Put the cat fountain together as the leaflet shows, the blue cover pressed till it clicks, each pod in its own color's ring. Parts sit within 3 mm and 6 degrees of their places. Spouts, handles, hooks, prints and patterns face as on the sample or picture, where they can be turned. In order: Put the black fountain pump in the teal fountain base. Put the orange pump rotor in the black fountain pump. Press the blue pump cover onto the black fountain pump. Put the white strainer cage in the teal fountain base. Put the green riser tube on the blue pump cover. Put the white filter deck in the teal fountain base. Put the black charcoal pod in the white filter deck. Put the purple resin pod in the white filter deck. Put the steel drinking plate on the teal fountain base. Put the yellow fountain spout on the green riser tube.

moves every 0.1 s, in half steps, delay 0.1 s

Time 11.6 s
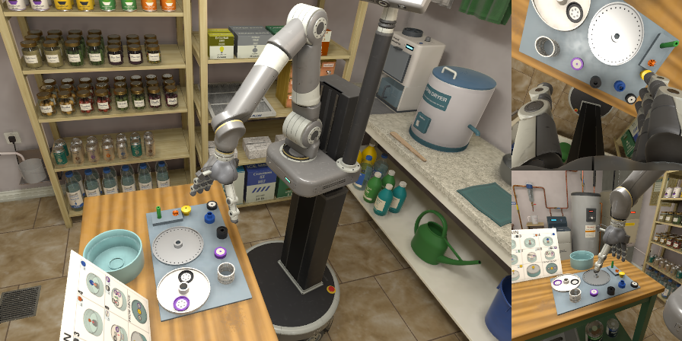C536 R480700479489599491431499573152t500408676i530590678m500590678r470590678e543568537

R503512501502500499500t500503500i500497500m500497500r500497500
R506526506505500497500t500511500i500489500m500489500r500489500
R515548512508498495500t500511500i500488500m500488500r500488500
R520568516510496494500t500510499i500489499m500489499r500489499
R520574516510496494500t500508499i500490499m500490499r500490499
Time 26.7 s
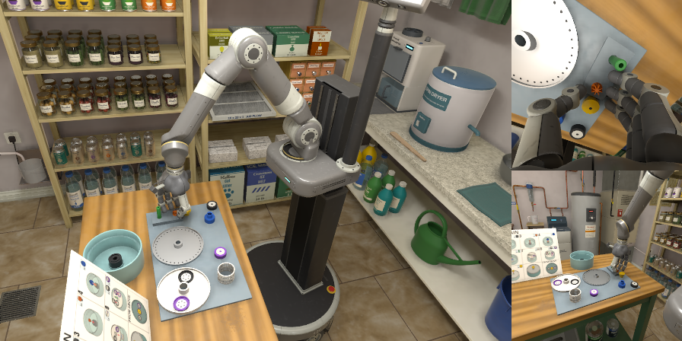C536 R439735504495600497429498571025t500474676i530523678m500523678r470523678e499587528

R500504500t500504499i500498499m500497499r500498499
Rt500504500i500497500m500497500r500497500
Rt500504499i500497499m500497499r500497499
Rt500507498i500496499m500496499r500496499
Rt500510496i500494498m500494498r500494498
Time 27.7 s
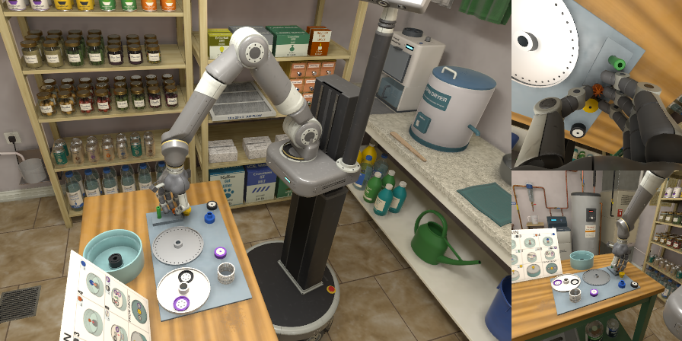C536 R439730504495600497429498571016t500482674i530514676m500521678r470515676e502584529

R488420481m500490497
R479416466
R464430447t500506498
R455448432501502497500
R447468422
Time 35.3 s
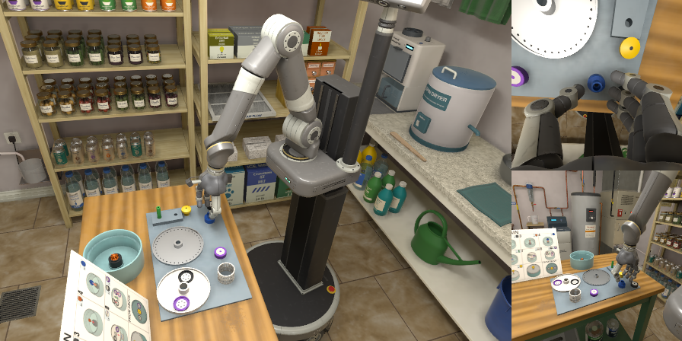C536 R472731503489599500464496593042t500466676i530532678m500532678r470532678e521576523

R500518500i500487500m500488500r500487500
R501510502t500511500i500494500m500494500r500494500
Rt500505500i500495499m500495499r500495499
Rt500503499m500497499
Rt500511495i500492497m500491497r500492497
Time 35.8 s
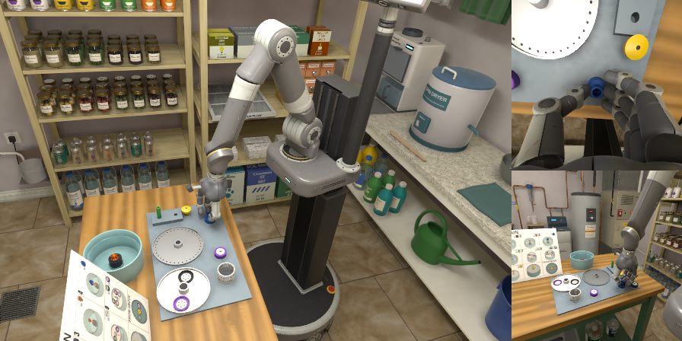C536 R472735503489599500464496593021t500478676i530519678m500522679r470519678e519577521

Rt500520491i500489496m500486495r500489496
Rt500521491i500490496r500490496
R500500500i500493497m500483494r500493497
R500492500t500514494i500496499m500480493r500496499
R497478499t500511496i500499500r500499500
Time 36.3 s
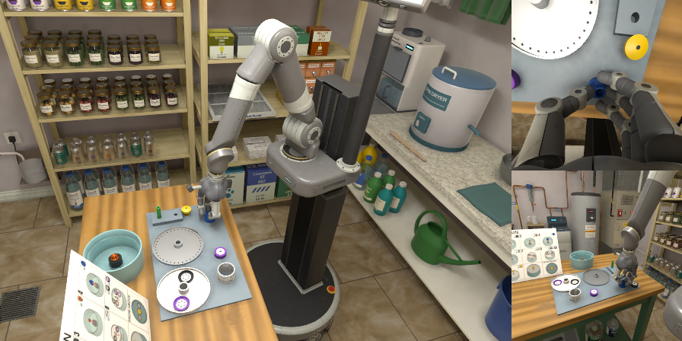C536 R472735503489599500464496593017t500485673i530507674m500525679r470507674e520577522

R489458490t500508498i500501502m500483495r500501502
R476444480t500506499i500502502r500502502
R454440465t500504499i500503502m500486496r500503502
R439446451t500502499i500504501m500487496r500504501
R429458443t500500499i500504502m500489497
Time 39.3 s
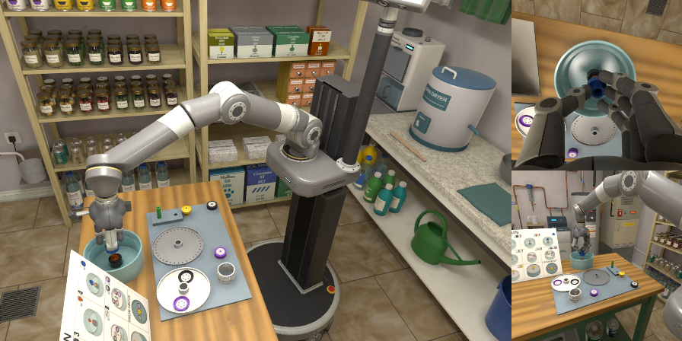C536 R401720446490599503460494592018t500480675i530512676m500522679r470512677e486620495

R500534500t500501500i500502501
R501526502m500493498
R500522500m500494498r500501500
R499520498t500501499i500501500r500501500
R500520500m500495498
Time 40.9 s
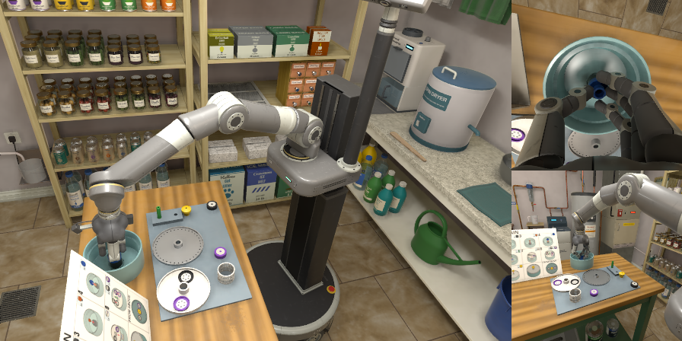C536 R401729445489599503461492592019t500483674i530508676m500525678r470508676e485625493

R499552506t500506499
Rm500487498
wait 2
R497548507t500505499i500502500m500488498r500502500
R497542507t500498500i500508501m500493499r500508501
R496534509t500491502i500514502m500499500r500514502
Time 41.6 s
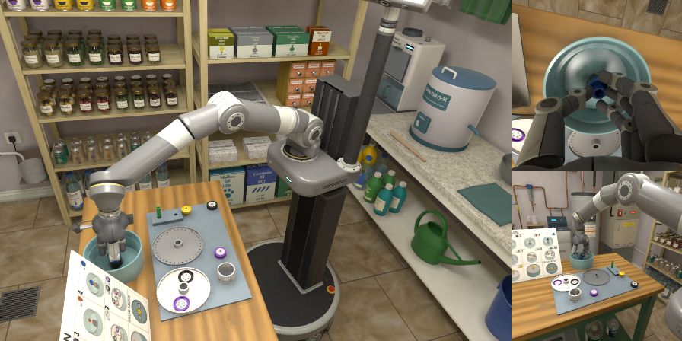C536 R401729445489599503460493592019t500483674i530511676m500525678r470511676e485624493

R496526509t500489502i500514501m500502500r500514501
R497512507t500488503i500510501r500510501
R499496506t500488503m500505501
R499488503t500488503m500502500
R501484502t500491502m500501500
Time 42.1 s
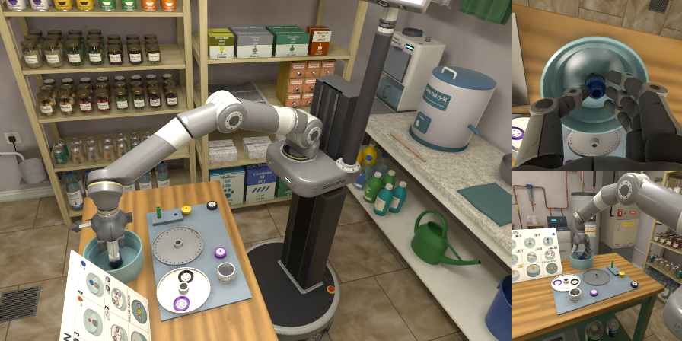C536 R400728447490599503460494592032t500472675i530526678m500527678r470526678e485623494

R500488500t500499500
Rt500503500
hold
Rt500503500
hold
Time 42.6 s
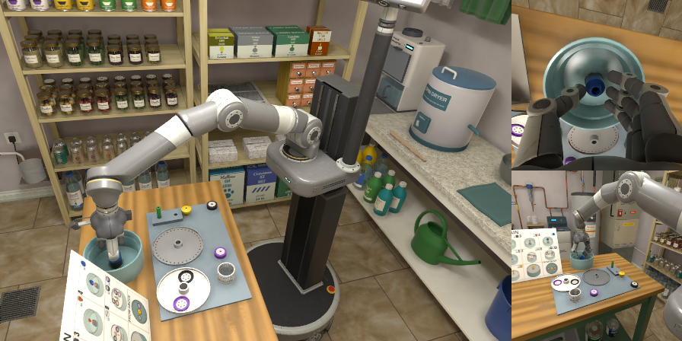C536 R400726447490599503460493592034t500470676i530526678m500527678r470526678e485623494

R500494500t500501500
R500484500
R507472500
R521460499500496500500
R546458497502492499500e526448512
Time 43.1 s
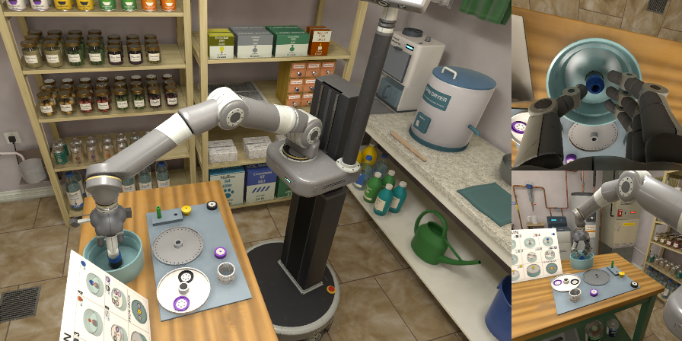C536 R401721446490599503460493591033t500471676i530526678m500527678r470526678e487618495

R574464494502488499500
R592476492501484497500t500492500i500508500m500508501r500508500
R601484491501482497500t500484500i500517500m500516501r500517500
R602492490501480497500t500479500i500521500m500520500r500521500
R601496491501482497500i500515500
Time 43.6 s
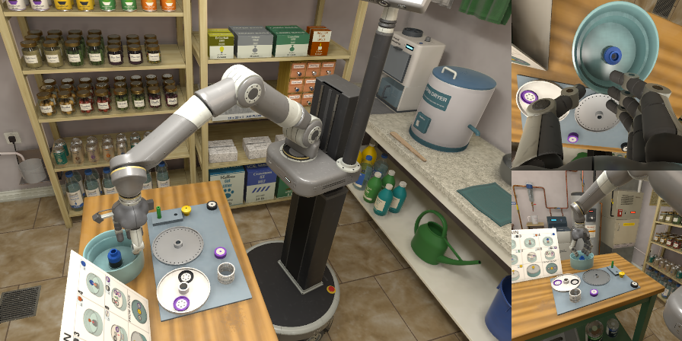C536 R424714444491600502447493585051t500462676i530537678m500537679r470537678e501599499

R601498491502482496500
R602500490502482496500
R601502491501482497500r500501500
R601504491501482497500m500501500
R601504491502480496500
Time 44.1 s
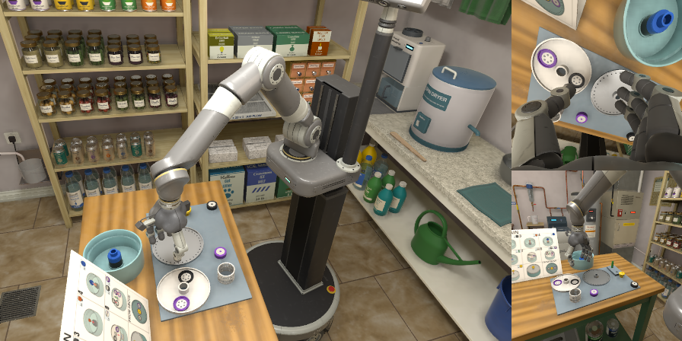C536 R450714442492600501434494575075t500450676i530548678m500548678r470548678e512590501

R600504489502480496500
R600506489501482497500
R601508491501482497500
R593510491501484497500
R577512492501486497500
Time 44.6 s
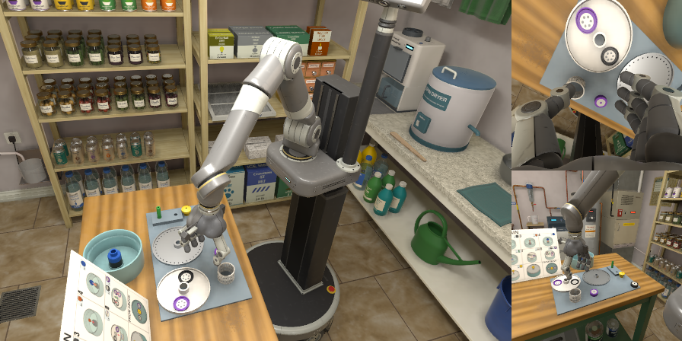C536 R481716439494600500420495560076t500449676i530548678m500548678r470548678e525583503

R556512495501490497500
R532512499501494497500
R516510499
hold
R500500500500500500500
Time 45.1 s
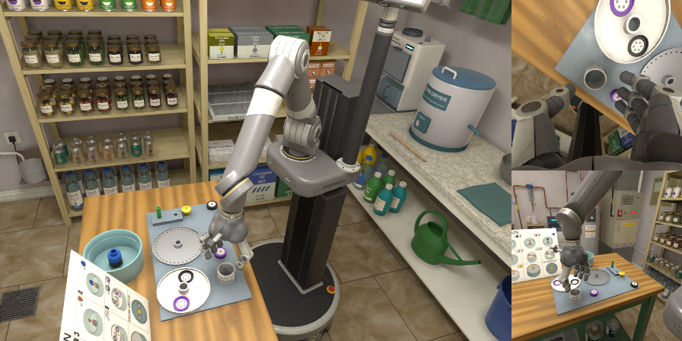C536 R492719438495600501416496555076t500449676i530548678m500548678r470548678e528582502

hold
R500500500
R500506500
R500512500
R500526500
R498542501e481520481
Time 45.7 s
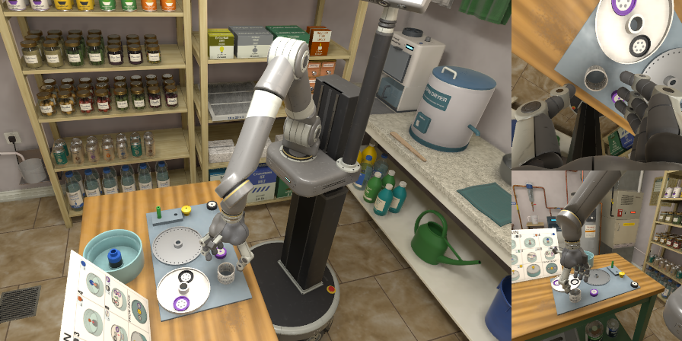C536 R492722438495600501416496555076t500449676i530548678m500548678r470548678e527583500

R497550499
R500548500
R503536501t500508500i500492500m500492500r500492500
R501524502t500512500i500488500m500488500r500488500
R500514500t500512500m500488500r500488500
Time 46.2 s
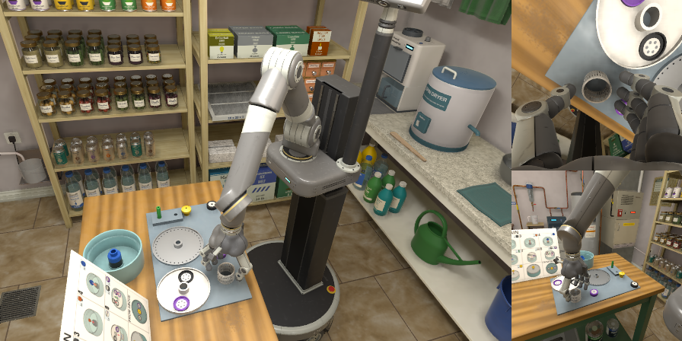C536 R492733438495600501416496555065t500454676i530542678m500543678r470543678e523589495

R500506500t500503499i500498500m500499500r500498500
Rt500503500i500497500m500498500r500497500
Rt500503500
Rt500507499i500495499m500495500r500495499
Rt500502500i500499500m500498500r500498500
Rt500503500i500499500
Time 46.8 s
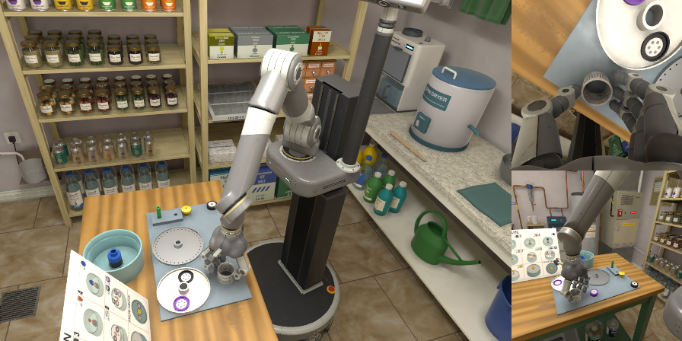C536 R492734438495600501416496555052t500462676i530535678m500538678r470535678e523589495

R500496500t500505499i500498500m500496499r500498500
R498486501
R491468501i500497499r500497499
R478448502t500503500r500499500
R455440504500498500500t500502500i500499500m500496500
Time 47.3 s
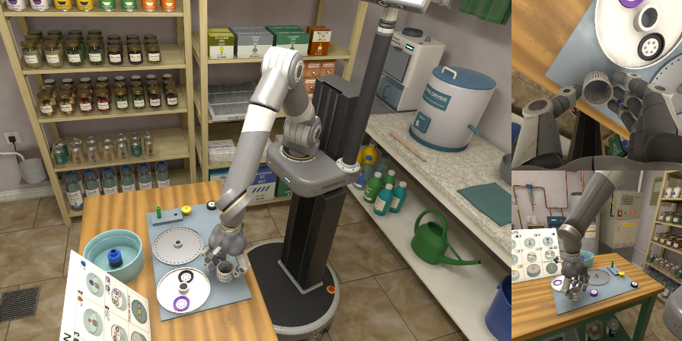C536 R490728438495600501416496555052t500463676i530533678m500538678r470533678e524586498

R432442508500496500500t500501500i500501501m500497500
R413452508r500501500
R404464508502498499500i500501500
R402474509502496499500t500501500
R399480509500496500500
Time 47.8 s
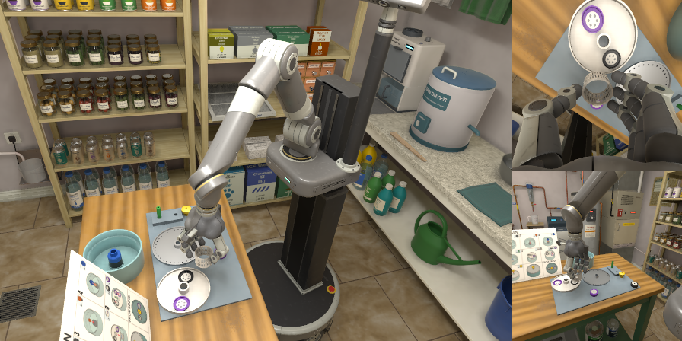C536 R469715440496600501415496552052t500463676i530533678m500538679r470533678e516586503

R399486509498496501500
R398488510
R398490510501496502500
R399492509
R399494509498498501500
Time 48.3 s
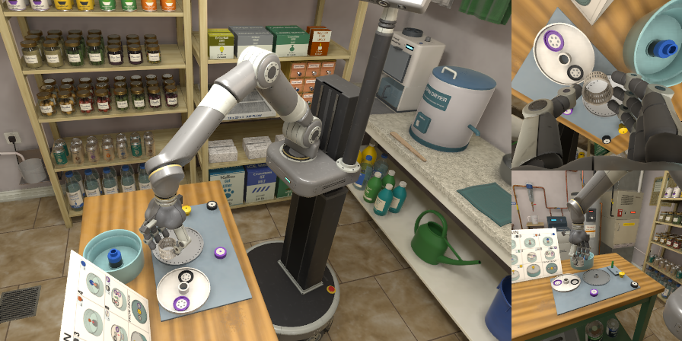C536 R440711442495600501413496549053t500462676i530533678m500538679r470534678e503595502

R398496510498496501500
R398496510
R399498509498496501500
R407500509498496501500
R420504508
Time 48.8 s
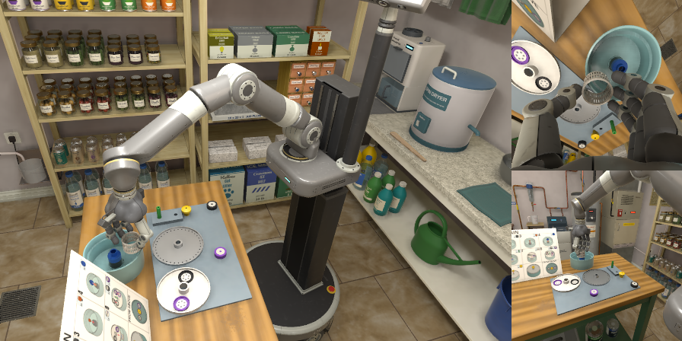C536 R412710445496600500411496546053t500462676i530533678m500538679r470534678e488610501

R442508506501498502500
R464510503
R482506502
R494502501
hold
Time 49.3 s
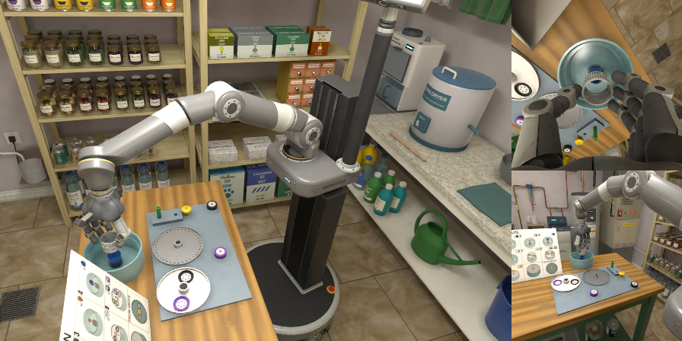C536 R400712446495600500411496545053t500462676i530533678m500538679r470534678e483619500

hold
hold
R502510499
R502522499
R503540498501500502500e492510503
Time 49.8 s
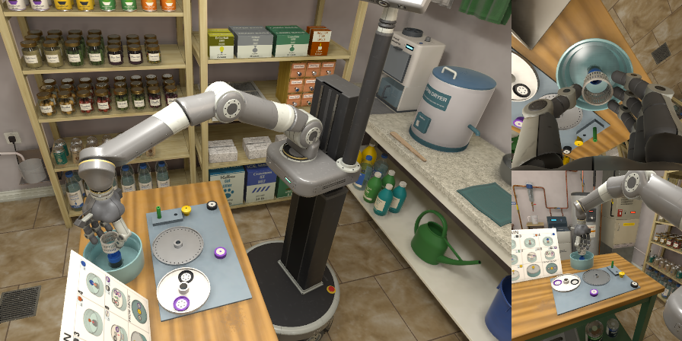C536 R401714446495600500411495545053t500462676i530533678m500538679r470534678e483620500

R503556498e491516501
R501562502
R500558500
R500544500
R500530500
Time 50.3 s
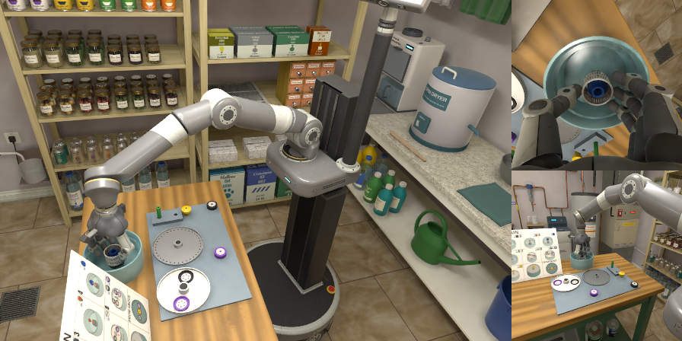C536 R401730446495600501411495545053t500462676i530533678m500538679r470534678e480625499

R500522500
R500516500t500501500m500498500
R498510501t500501500m500499500
Rt500499500i500501500m500501500r500501500
R498502501t500498500i500503500m500502500r500503500
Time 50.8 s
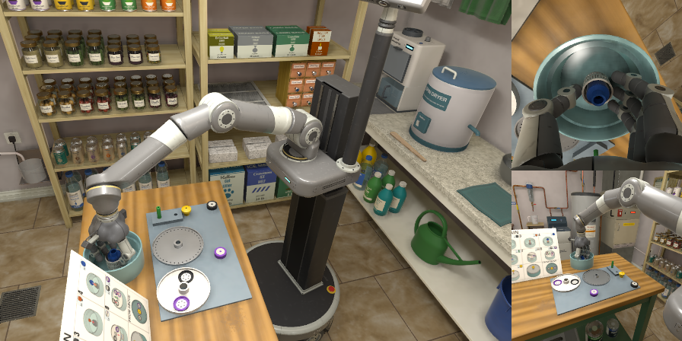C536 R401733446494600501411495545053t500462676i530533678m500539679r470534678e479627499

R497502502t500496500i500504500m500504500r500504500
Rt500495500i500505500m500505500r500505500
Rt500494500i500506500m500503500r500506500
Rt500496500m500501500
hold
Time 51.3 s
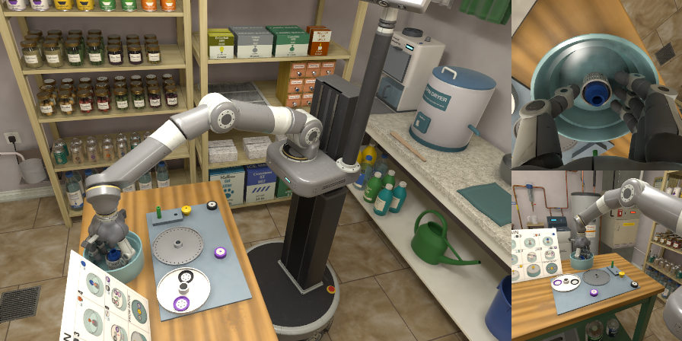C536 R400734446494600501411495545064t500456676i530541678m500543679r470541678e479628499

R500498500
R500490500
R500480500t500500499
R500464500
R500448500
R502442499
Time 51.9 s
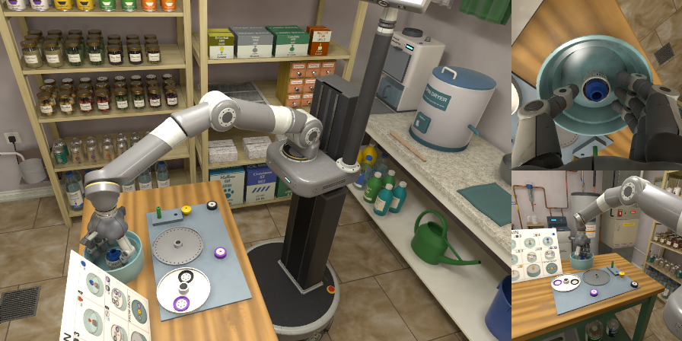C536 R400728446494600501411495545064t500456676i530541678m500543679r470541678e480624500

R503450501
R500464500
R500480500
R500492500
R500498500
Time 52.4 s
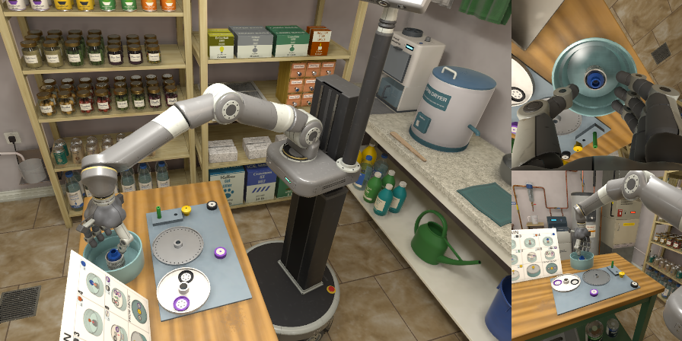C536 R400717446494600501411494545064t500456675i530541678m500543679r470542678e482620500

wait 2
Rt500500501i500501500r500501500
Rt500493503i500514502m500506501r500513502
Rt500477505i500535502m500522503r500535502
Rt500462503i500559493m500537502r500559493
Rt500460498i500559485m500538498r500560485
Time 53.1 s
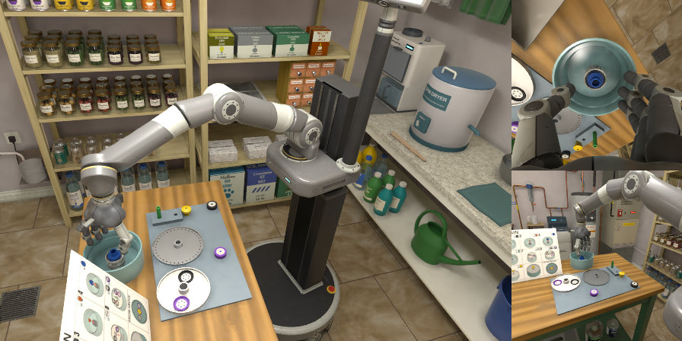C536 R400717446494600501411495545103t500437680i530575680m500563682r470575680e482620500

Rt500471496i500542484m500528496r500541484
Rt500485496i500522488m500514497r500522487
Rt500492497i500515488r500513489
Rt500497499i500508493r500511490
R501498502t500502499i500506495m500496500r500508493
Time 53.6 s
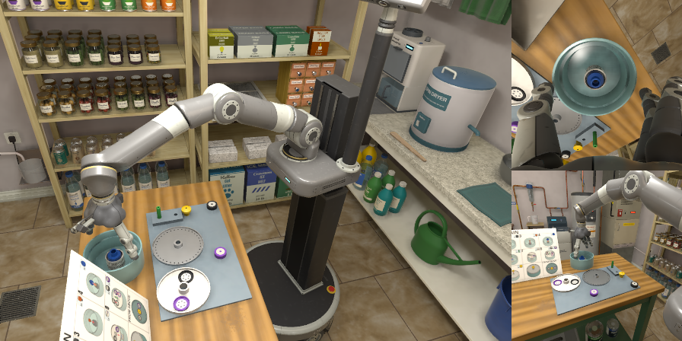C536 R400717446494600501411495545152t500408676i530620661m500591678r470619662e482620500

R503492508497502502500t500511500m500488500
R505486516495504503500t500511500
R514482534490508506500t500510499m500490499
R524484549484514508500t500508499m500490499
R529484562480518510500t500507500m500489500
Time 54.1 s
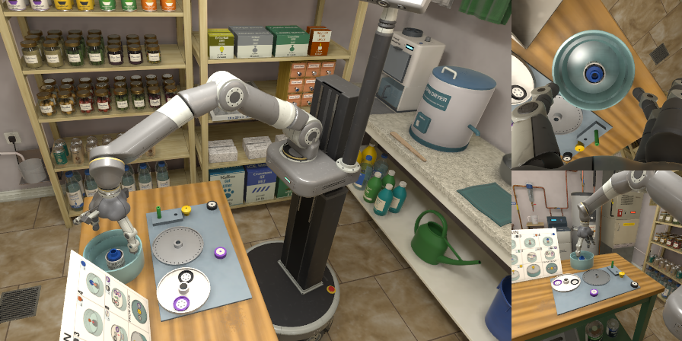C536 R403714453489599493414494551129t500422676i530625657m500575678r470622660e487607508

R531488568480520513500t500506500m500488500
R535490570478520514500t500507500m500488500
R538492573479520516500t500507500m500488500
R537494574480522517500t500508499m500488500
R536496572480522517500t500508499m500488500
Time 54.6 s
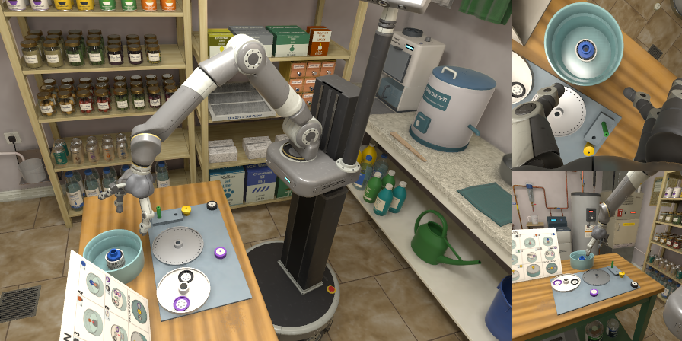C536 R413711472472593477427494568102t500431676i530625657m500557678r470622660e500586526

R536498572480520517500t500508500m500488500
R536500572481520519500t500509500m500488500
R536502572484522520500t500510500m500488500
R534504569485522521500t500510500m500488500
R530506559486518518500t500510500m500488500e516488551
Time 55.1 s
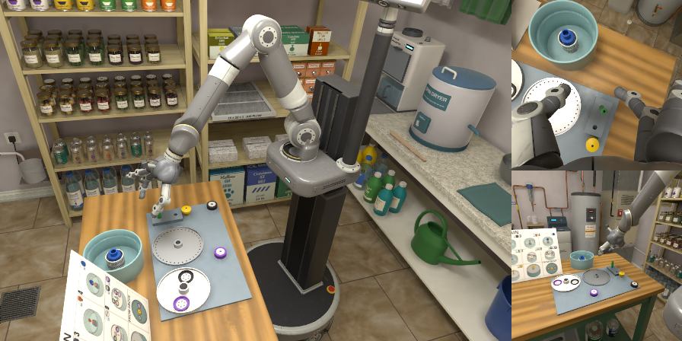C536 R422711492449581471444495583072t500444676i530625657m500539678r470622660e510577543

R525508551488514515500t500510500m500489500e510494534
R517510532493510511500t500512500m500495500e498500520
R511512517497506507500t500512500m500496500
R503508508t500512500
Rt500512500
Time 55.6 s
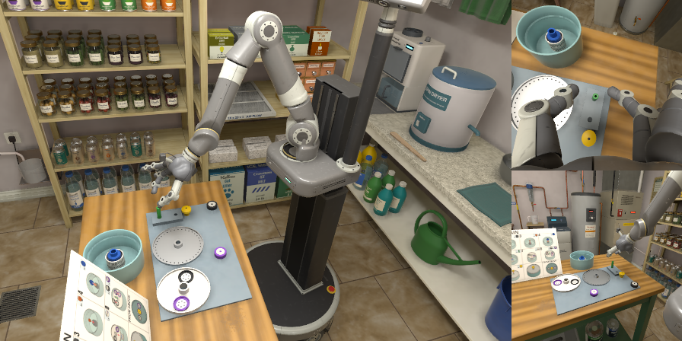C536 R426713500440574470452496588046t500459676i530625657m500529678r470622659e510577549

R500500500t500501500m500498500
Rt500503499i500498501m500493498r500501499
Rt500506500i500499500m500501500r500503497
R500508500t500508499i500498501m500492498r500502498
R500518500t500502500i500502499m500503501r500503497
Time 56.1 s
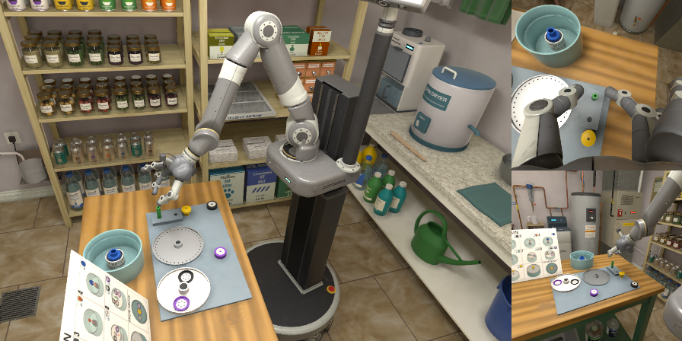C536 R426714500440574470452496587034t500468676i530623658m500525677r470621660e509577549

R500532500t500502500r500505496
R498546501m500505501
R498550501r500504497
R500544500t500503500m500497500r500501499
R500532500t500505500m500495500
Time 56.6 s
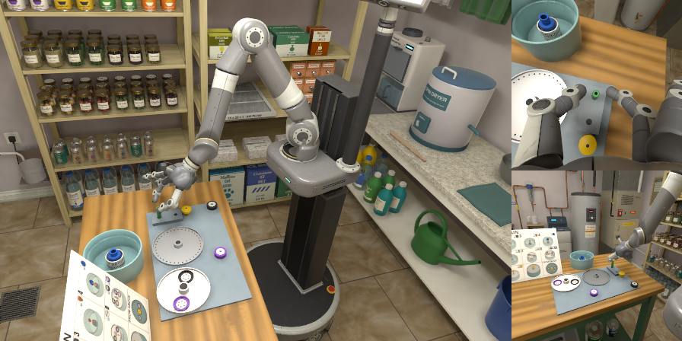C536 R426725500440574470452496587034t500470676i530624658m500527678r470626656e498584549

R500520500
R501510502t500505500m500495500
Rt500505500m500495500
R500502500t500505500m500495500
Rt500505500m500495500
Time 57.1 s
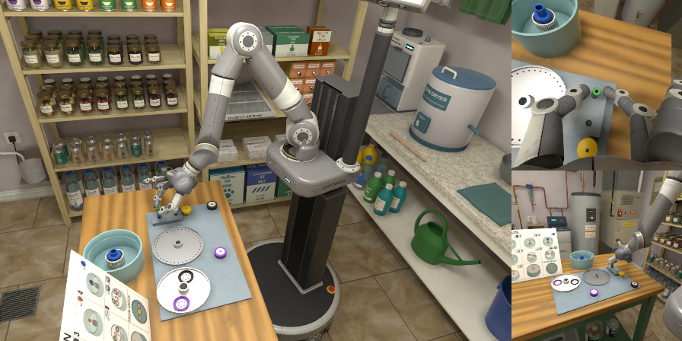C536 R426728500440574470452496587019t500477676i530624658m500519678r470623659e495586549

R500500500t500504500m500495500
Rt500504500m500495500
Rt500504500m500495500
Rt500503499m500495498
R500496500t500513494i500498502m500479490r500499501
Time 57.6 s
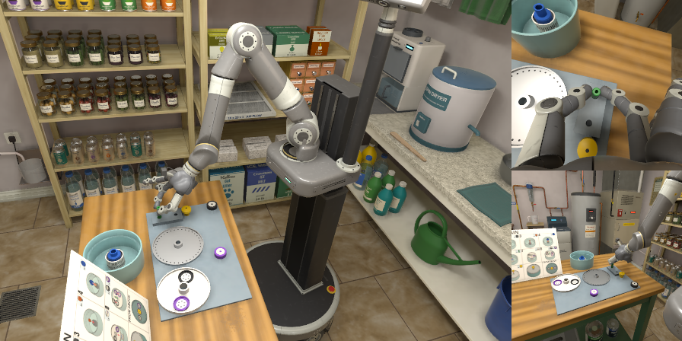C536 R426728500440574470452496587011t500481676i530624658m500515679r470623659e495586549

R500486500t500523489i500494505m500465480r500495504
R502470499t500526486i500490508m500461476r500491507
R500450496t500526487i500491507r500491507
R493434485i500492506r500492506
R483426466500498500500t500525488i500492505m500461477r500492505
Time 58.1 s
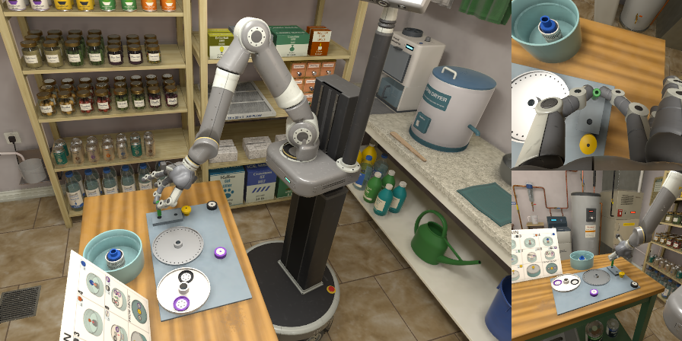C536 R425718499440574470452496588007t500483674i530614666m500513677r470613667e505580548

R475434445i500492505r500492505
R467450429500498500500i500492505r500493504
R462466417500496500500i500492505r500492504
R460478414500496500500
R459486412501496502500r500494503
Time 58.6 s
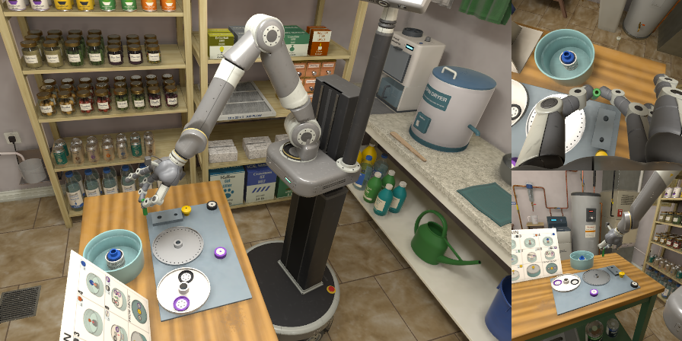C536 R416705479441574468449496586007t500483674i530602674m500513677r470601673e510578535

R461492411501496502500i500498501r500494503
R461496411
R459500412500496500500
R463504419
R470508434499498503500i500499500r500499500
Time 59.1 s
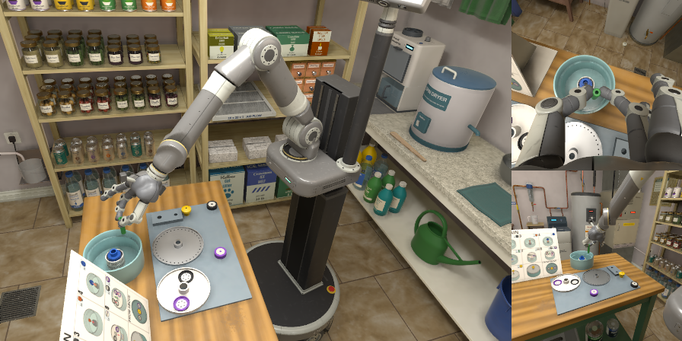C536 R405705455442575467446496584007t500483674i530600675m500513677r470596676e507586515

R479508452499498503500
R486510474
R493510488i500497501
hold
hold
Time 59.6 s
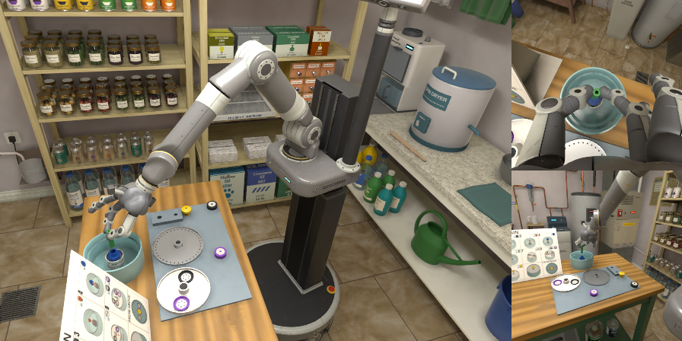C536 R402707447442574466445495584007t500483674i530596676m500513677r470595676e505590508

R501500502
hold
R500506500
R499512498503500501500
R497518499
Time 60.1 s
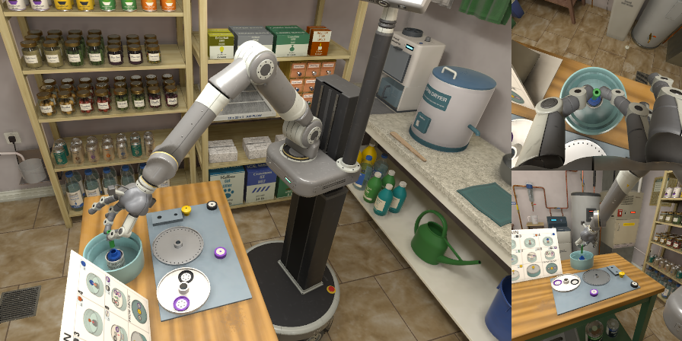C536 R401708447442574467445495584007t500483674i530596676m500513677r470595676e505591507

R499524498503500501500
R498524501503500501500
R500522500
R500522500
R500522500
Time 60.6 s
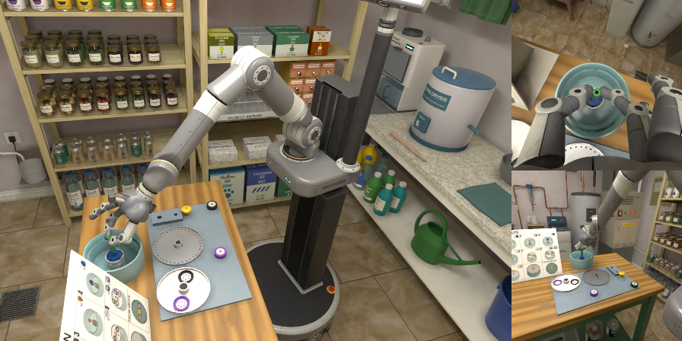C536 R401714447441574468445493583007t500483674i530596676m500513677r470595676e502594506

R500522500
R501526502
R501530502
R500530500
R501528502
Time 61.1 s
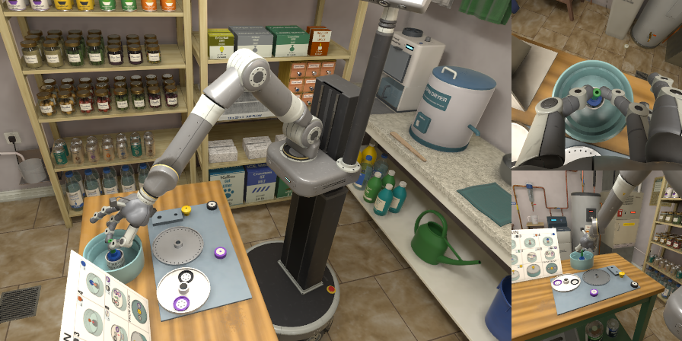C536 R401717447441574467445493583007t500483674i530596676m500514677r470595676e499595506

hold
hold
R501520502t500514494i500499500m500477489
R501514502t500501500i500499500m500497500
R501508502t500499500i500501500m500501500
R499502503t500497500i500501500m500502500
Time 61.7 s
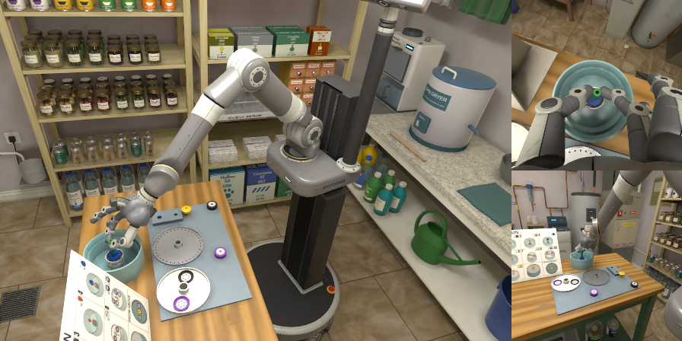C536 R401717447441574468445493583009t500482674i530595676m500515678r470595676e500595506

Rt500496500m500502500
Rt500494500i500506497m500507500r500507497
Rt500492501i500517490m500507500r500516491
Rr500517491
Rt500497501i500518488r500517490
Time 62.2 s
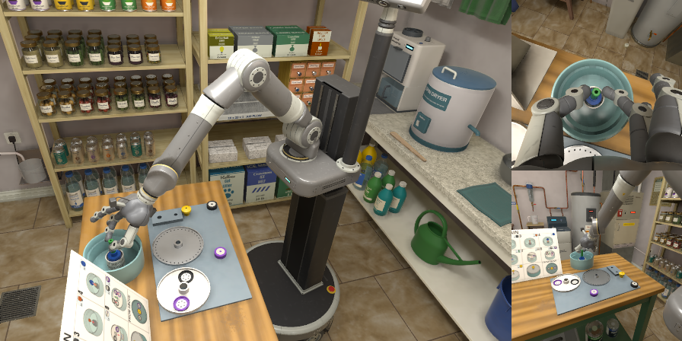C536 R401718447442575468445493583021t500476675i530602673m500521678r470601673e500595506

Rt500490504i500507495m500511503r500506496
Rt500469507i500494504m500531506r500492504
Rt500448504i500480512m500547504r500481511
Rt500444498i500476513m500554498r500479511
Ri500482509m500539495r500484508
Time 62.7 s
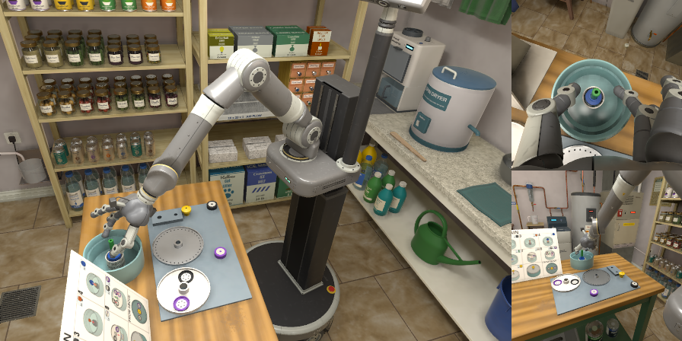C536 R401718447442575468445493583097t500439683i530604671m500559684r470603672e500595506

Rt500479495m500522495r500491504
Rt500489496
hold
R500498500t500497498
R500488500
